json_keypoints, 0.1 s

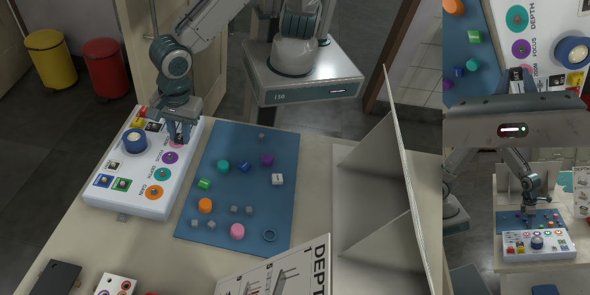R 385 -399 77, -1 0 -100, -46 -89 0, 24. Camera 959 -401 645, -67 12 -73, 17 99 1
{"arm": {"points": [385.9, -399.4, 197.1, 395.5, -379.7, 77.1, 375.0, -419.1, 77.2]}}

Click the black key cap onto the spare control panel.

{"arm": {"points": [343.7, -429.0, 200.6, 347.5, -420.3, 80.6, 338.7, -438.7, 80.7]}}
